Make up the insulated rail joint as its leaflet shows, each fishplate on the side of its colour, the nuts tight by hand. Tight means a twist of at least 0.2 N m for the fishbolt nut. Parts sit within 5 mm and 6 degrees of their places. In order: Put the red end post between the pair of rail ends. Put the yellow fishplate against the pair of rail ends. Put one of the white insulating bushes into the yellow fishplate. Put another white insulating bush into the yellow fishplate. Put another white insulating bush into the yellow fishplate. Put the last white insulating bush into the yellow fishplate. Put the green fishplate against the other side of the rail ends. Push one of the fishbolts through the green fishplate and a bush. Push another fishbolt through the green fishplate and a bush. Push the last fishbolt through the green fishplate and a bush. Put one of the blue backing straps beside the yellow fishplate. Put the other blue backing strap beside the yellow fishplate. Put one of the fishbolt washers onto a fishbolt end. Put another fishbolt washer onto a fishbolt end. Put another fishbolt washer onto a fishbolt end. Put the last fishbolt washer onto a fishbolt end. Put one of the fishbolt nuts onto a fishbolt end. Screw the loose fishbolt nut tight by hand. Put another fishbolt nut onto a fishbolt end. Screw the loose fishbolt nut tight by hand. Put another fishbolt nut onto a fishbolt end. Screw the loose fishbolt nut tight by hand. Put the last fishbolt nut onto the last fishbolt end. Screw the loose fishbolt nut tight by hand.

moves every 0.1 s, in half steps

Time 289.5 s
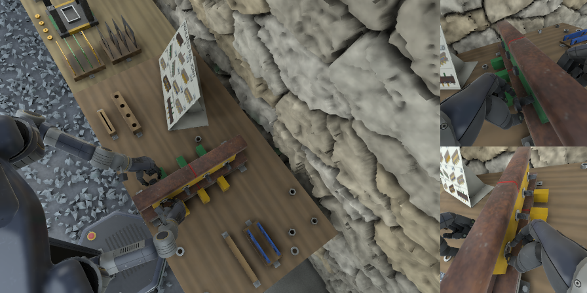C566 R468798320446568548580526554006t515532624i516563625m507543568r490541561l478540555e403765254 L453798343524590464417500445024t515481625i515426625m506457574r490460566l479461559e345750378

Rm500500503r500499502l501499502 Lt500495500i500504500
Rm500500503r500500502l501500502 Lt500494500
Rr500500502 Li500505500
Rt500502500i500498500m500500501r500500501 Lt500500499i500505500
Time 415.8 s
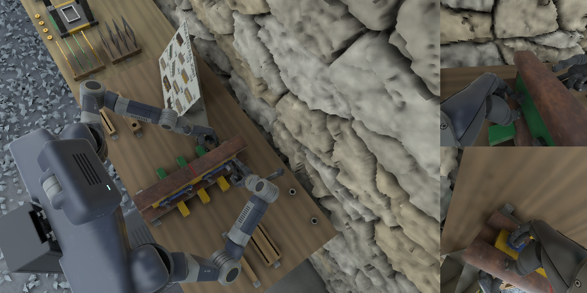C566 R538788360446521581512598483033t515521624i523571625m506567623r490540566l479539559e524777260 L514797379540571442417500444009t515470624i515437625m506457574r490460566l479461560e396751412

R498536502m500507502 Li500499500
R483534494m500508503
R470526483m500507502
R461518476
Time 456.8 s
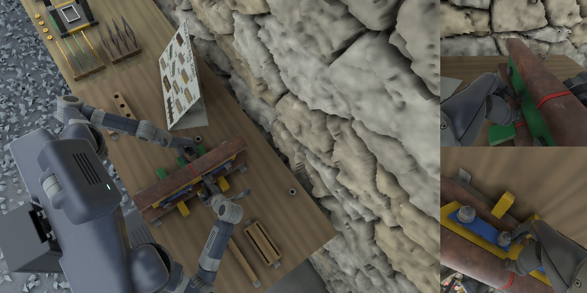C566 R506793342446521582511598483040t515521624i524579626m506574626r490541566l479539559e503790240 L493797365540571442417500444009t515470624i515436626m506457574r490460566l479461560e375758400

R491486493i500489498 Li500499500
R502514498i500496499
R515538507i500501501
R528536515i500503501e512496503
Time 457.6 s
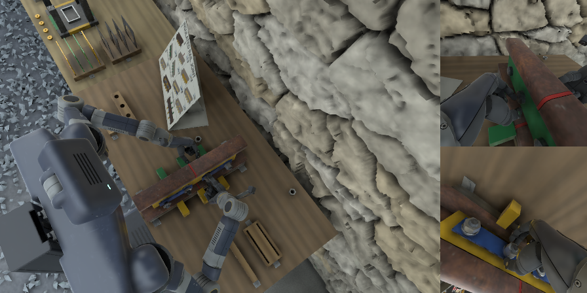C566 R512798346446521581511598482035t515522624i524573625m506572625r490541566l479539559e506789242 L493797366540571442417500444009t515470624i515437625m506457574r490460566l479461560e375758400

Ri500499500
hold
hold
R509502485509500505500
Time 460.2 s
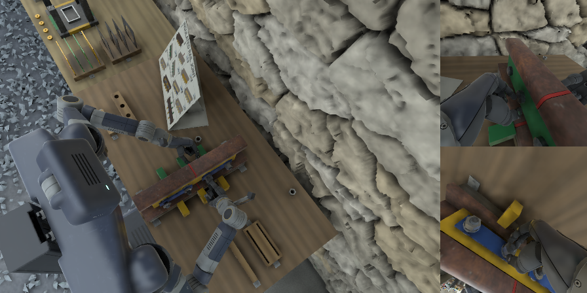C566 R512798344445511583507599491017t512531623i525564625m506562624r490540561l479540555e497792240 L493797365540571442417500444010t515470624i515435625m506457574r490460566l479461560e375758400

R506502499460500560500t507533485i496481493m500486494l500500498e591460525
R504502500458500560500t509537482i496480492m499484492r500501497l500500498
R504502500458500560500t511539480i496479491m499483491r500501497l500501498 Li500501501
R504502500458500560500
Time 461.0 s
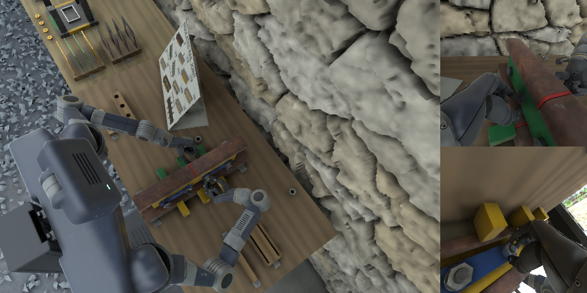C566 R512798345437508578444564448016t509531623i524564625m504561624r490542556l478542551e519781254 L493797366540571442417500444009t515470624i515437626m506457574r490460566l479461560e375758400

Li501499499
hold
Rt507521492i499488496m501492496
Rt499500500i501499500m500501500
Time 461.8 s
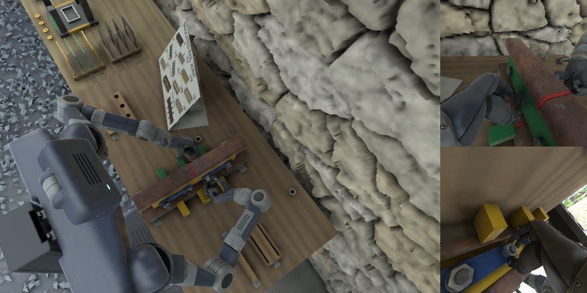C566 R512799345437508578444564448024t509527623i523567625m504566624r490543556l478542551e519781254 L493797365540571442417500444009t515470624i515436625m506457574r490460566l479461560e375758400

Rt505491500i500506500m501509500r500497504l500500503
Rt505495501i500503500m502506501r500498506l500499503
Rm502501501l501497504
Rl501498505
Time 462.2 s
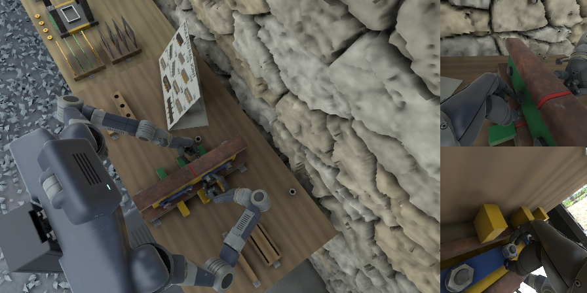C566 R512799344437508578444564448036t514520624i523572625m506573625r490540562l478539556e519781254 L493797365540571442417500444009t515470624i515436625m506457574r490460566l479461560e375758400

R499498494t501501500r500500502
R503498486r500500502
R504500483513500485500r500500502l500500502e496502476 Li500500501
R505500485532500455500r500500502
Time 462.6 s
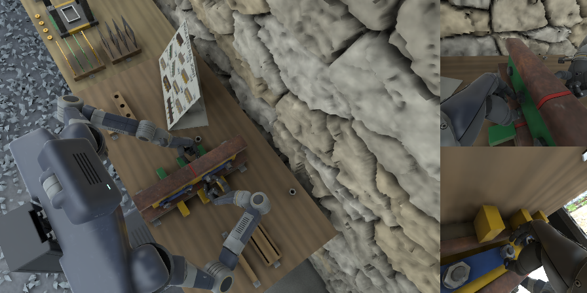C566 R513799342438508578450573453035t515521624i523572625m505571625r490540564l479539559e518782251 L493797366540571442417500444009t515470624i515436625m506457574r490460566l479461560e375758400

R503498488544500433500r500500502
R501502492549502427500m501503500
R502508498551500425500m503507500e421542456
R498504498551498427500m502507500e400546464 Li500501499
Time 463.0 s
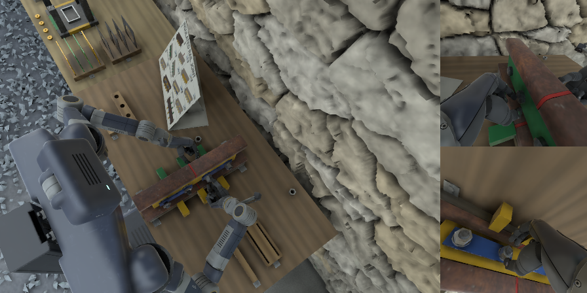C566 R513799342444512582499599485035t515521624i523572625m506573625r490540566l479539560e506789241 L493797366540571442417500444009t515470624i515436626m506457574r490460566l479461560e375758400

R496498498544500437500m501501500
R494496501530500457500
R496498500519500472500
R498500500516500476500e442516508
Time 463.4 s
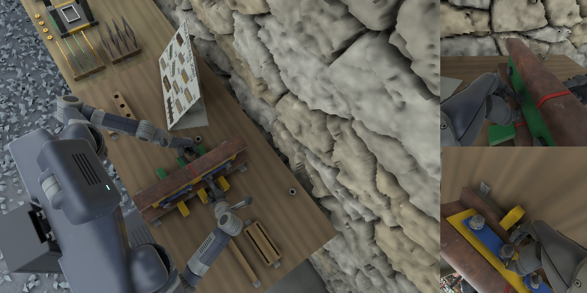C566 R513798342448511585530595506036t515521624i523572625m507573625r490540566l479539560e486796240 L493797365540571442417500444009t515470624i515436625m506457574r490460566l479461560e375758400

R496500500516500476500
R496500500516500476500e432512519
R494498505512500481500e455506511
R493500507e486500497
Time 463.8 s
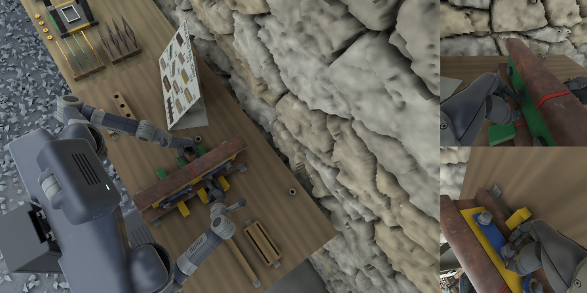C566 R512798343450511586545588515035t515521624i523572625m507573625r490540566l479539559e474798244 L493797365540571442417500444010t515470624i515435625m506457574r490460566l479461560e375758400

R493502507502500500500e503500494
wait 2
Rl500501500
hold
Rt500504500i500495500m499495500
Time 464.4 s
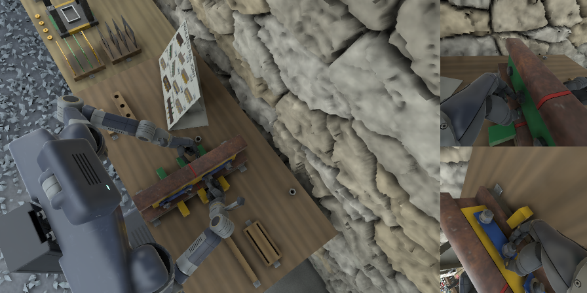C566 R511798344450511586545588515036t515521624i523572625m507573625r490540566l479539559e474798243 L493797365540571442417500444009t515470624i515436625m506457574r490460566l479461560e375758400

Rl500500501
Rt500504500i500495500m500495500
Rt500504500i500500499m500498500
Ri500500499m500501500
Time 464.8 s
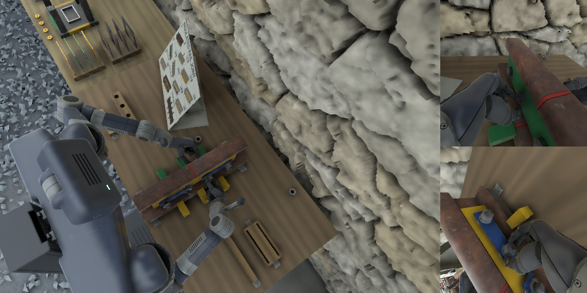C566 R511798344450511586545588514028t515526624i524569626m506569625r490540566l479539559e474798243 L493797365540571442417500444009t515470624i515436625m506457574r490460566l479461560e375758400

Rt500503500m500501500
Rt500503500i500501500
Rt500503500 Li500500501
Rt500504500
Rt500506499i500498500m500496499
Rt502522492i499489498m500488496r500501498l500501498
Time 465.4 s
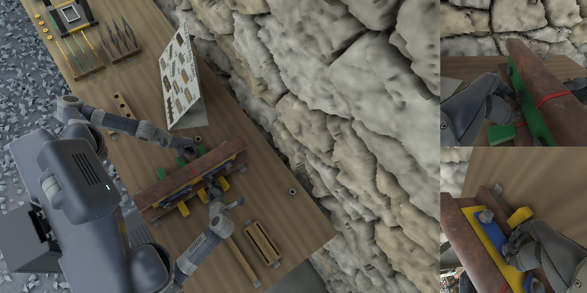C566 R511798344450511586545588515024t515530624i524570625m506569625r490540566l479539559e474798243 L493797365540571442417500444009t515470624i515436626m506457574r490460566l479461560e375758400

Rt504535483i498481495m499481492r500500497l500500497
R502504498497500506500t505539479i497480493m499480491l501500497e510498499 Li500500499
R504504498490502517500t505539479i497478493m499482492r500500497l501500498e538496494
R504504498484502524500r500500497l501501498
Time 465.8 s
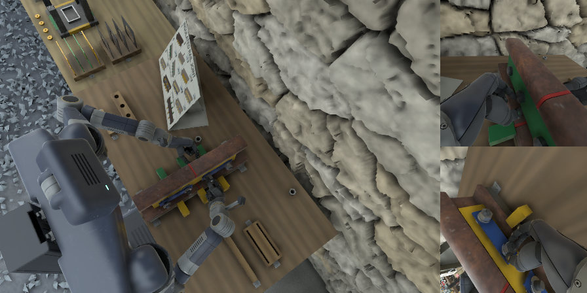C566 R511798344449511585540591512017t515533623i524568625m505563624r490540563l479539556e477798242 L493797365540571442417501444010t515470624i515435625m506457574r490460566l479461560e375758400

R506504499482500526500i497478492m500485493l500500498
R506506499483500528500t506539479r500500497l500500498
R506506499483502528500
R506506497472502539500t509540478i496481493m501486494r500501497l500501498e583472502
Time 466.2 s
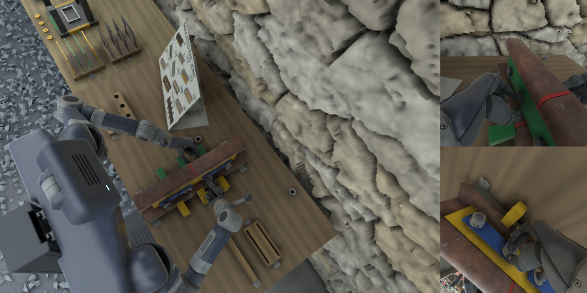C566 R511798344447511584522598501016t511533623i525566624m505563624r491540559l479540554e491795240 L493797365540571442417500444009t515470624i515436625m506457574r490460566l479461560e375758400

R506506497458500558500
R506506499451500571500t513540478r499501498l500501498
R506504499449500573500e587454542
R506504497447498576500
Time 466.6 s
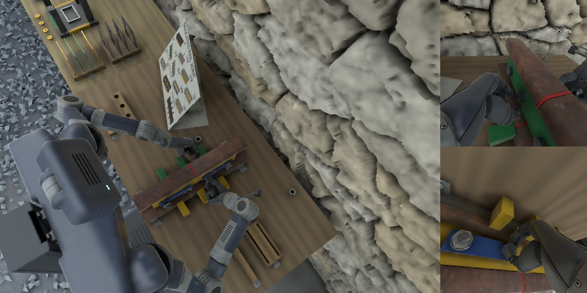C566 R512798345442510581474592470015t506533623i524564624m506563624r490541557l479541552e512786246 L493797365540571442417500444009t515470624i515436625m506457574r490460566l479461560e375758400

R506504497447500576500t519540478r500501499l500501499
R504502498461500556500
R504500496482500526500t522541478m499485493r500502499 Li500500501
Rt523541477
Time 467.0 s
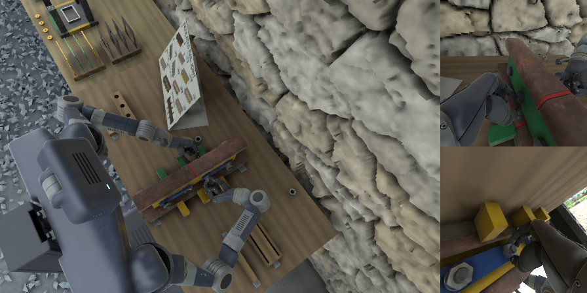C566 R512799345438507578444565449014t504533622i524563624m506563624r490542556l478542551e518782254 L493797365540571441417500444009t515470624i515436625m506457574r490460566l479461560e375758400

R504500496496500502500
Rt525541477m499484493
Rt524540478i497485494m499485493
Rt513521494i498493498m499492497
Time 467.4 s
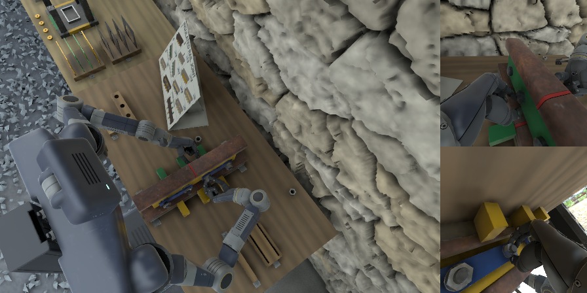C566 R512798345438507578444565449015t505533623i524563624m506563624r490543556l478542551e519781254 L493797365540571442417500444009t515470624i515436626m506457574r490460566l479461560e375758400

Rt499500500i500499500m501500500 Li501500499
Rt499499500i500501500m500502500
Rt500498499i500503500m500503500
R502498498t502498499i500504500m500504500
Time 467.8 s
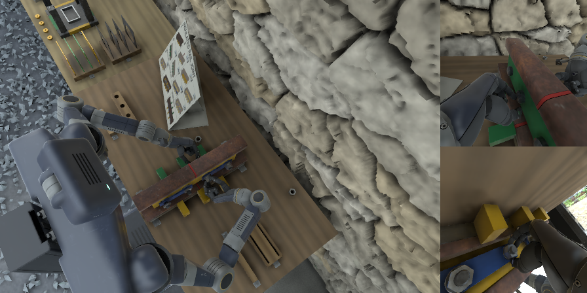C566 R512799345438507578443564448020t502530623i524565624m506566624r490543556l478542551e519781254 L493797365540571442417500444009t515470624i515436625m506457574r490460566l479461560e375758400

Rt506490500i500509500m500508500r500498502l500499502
Rt511489502i500507501r500499504l500499503
Rt512491502i500503501m500503501r500497505l501498506
Rt507498501r500499506l500499504 Li500500501
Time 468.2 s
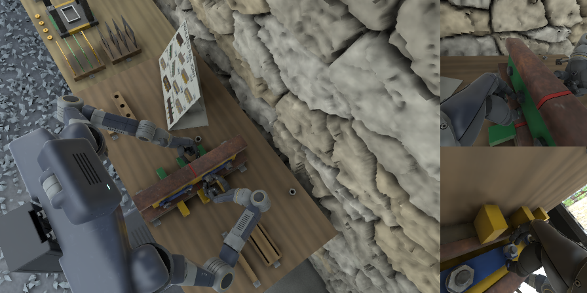C566 R512799345438508578443564448038t512519624i524573625m506573625r490541560l478540554e519781254 L493797365539571442417500444009t515470624i515436625m506457574r490460566l479461560e375758400

Rt502502500r500500504l500500502
R501498494t500503500r500501503l500500502
R505498485r500500502
R506500483516500478500r500500502
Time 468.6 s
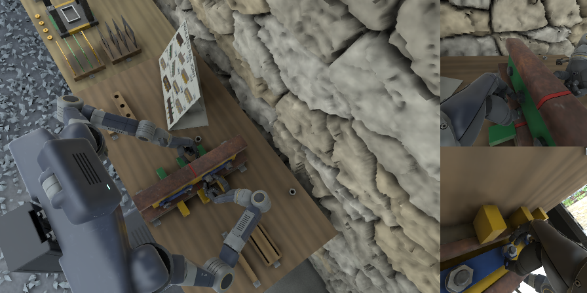C566 R513799344438508578443564448035t515521624i524572625m506572625r490541564l478540557e519781253 L493797366540571442417500444009t515470624i515436626m506457574r490460566l479461560e375758400

R503500486539500444500l500500501e473518452
R497498492551500425500r500500501l500500501 Li500499500
R496506500554500418500i500501500m501504500
R495508509542500438500m502509501 Li500501499
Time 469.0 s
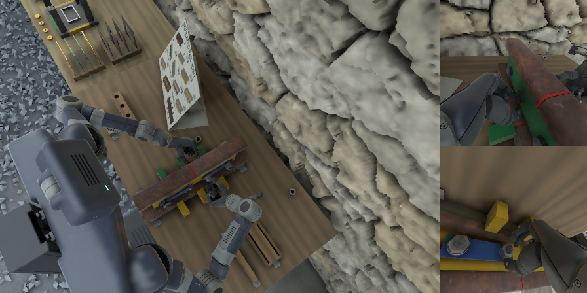C566 R513799342442512581484595475034t515521624i524572625m506570625r490541566l478540559e508787243 L493797365540571442417501444010t515470624i515435626m506457574r490460566l479461560e375758400

R491498513521500472500m501503500l501499501
R493498509505500493500
Rm500499500
R498498498
hold
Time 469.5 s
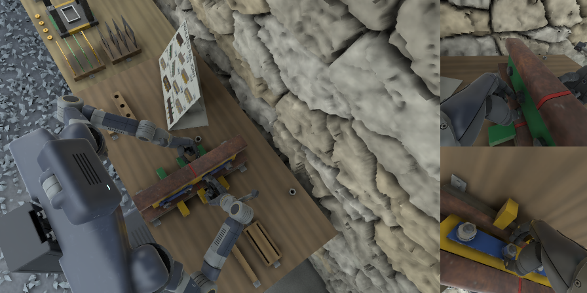C566 R512799345444512582497599484036t515521624i524573625m506572625r490541566l479539560e504790243 L493797365540571442417500444009t515470624i515436625m506457574r490460566l479461560e375758400

Rm500499500
Rt500505500i500496500m500495500
hold
Ri500496500m500495500
Rt500504500i500496500m500495500 Li500500501
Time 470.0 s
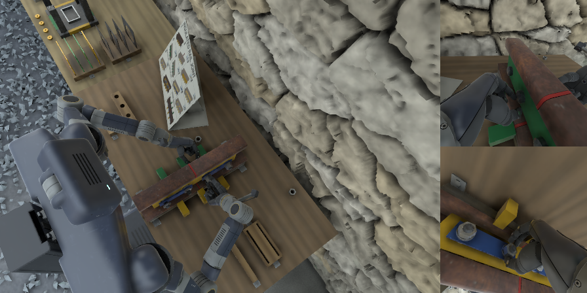C566 R512798345444512582496599484027t515526624i524569625m506567625r490541566l479539560e504790243 L493797365540571442417500444009t515470624i515436625m506457574r490460566l479461560e375758400

Ri500496500m500495500
Rt500499500i500496500m500499500
Ri500498500
Rt502518495i499493498m500491496r500500499l500500499
Rt504534487i498485494m499483492r500500497l500500497 Li500499500
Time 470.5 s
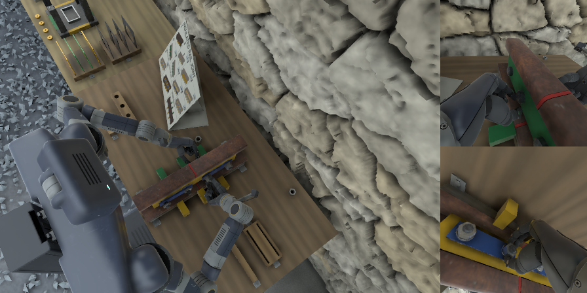C566 R512799345444512582496599484023t515527624i524565625m506565625r490541566l479539559e504790243 L493797365540571442417500444009t515470624i515436626m506457574r490460566l479461560e375758400

Rt505543479i497479491m499478489l501500497
R502502498486500519500t505541480m499479490r500500497
R506502497465500550500r500500497l501501497e563468526
R508502501453500569500 Li500500499
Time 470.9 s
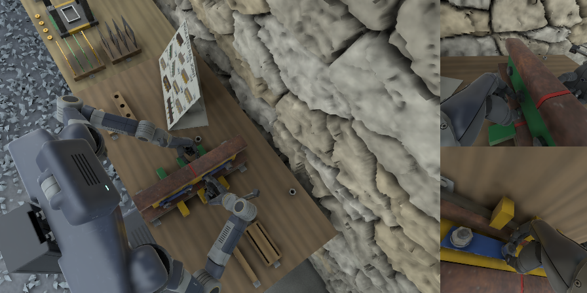C566 R511798345442511581479594472019t513529624i524563624m509563625r490540562l479539556e510787245 L493797365540571442417501444010t515470624i515435626m506457574r490460566l479461560e375758400

R506502499449500575500i496482493r500500497l500500498
R504500498461500556500t513540480m496479489r500500497l500500498
R504500496482500524500t517539481m496479489l500500498
R502498496497500506500
